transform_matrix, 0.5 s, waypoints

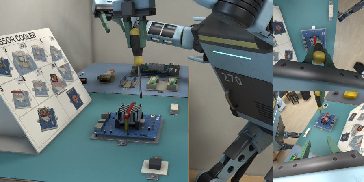R 483 -261 263, 0 71 -70, 100 0 0, 54. L 524 -19 240, -5 9 -100, -60 79 10, 29. Base. Camera 912 748 348, -43 -86 -28, -89 45 1
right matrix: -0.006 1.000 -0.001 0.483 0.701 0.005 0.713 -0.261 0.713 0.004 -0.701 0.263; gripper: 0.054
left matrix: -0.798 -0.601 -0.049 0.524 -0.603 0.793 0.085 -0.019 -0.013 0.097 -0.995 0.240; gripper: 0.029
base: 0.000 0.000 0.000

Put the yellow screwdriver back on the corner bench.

right matrix: -0.007 1.000 0.000 0.483 0.700 0.005 0.714 -0.254 0.714 0.004 -0.700 0.263
left matrix: 0.069 -0.940 -0.333 0.501 -0.998 -0.066 -0.019 -0.004 -0.004 0.334 -0.943 0.243; gripper: 0.000
